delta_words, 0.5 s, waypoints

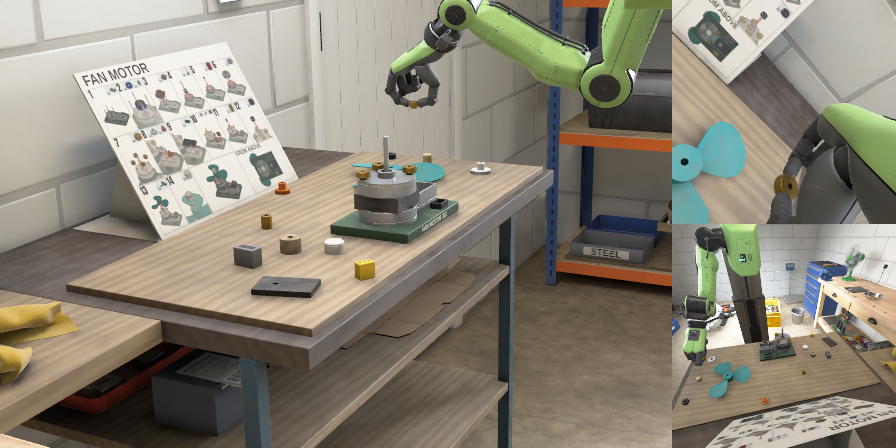R 135 354 1920, 10 97 20, -87 -1 48, 8, tips 17 30 107, 18 62 109, 7 44 63, -10 42 56. Base. Camera 491, -1 29 96, 100 4 0

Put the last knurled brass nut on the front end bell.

R right 84 up 62 near 80 ccw 4 tipright 1 close 8t500504498i501493497m500500500r500500500 B500500500
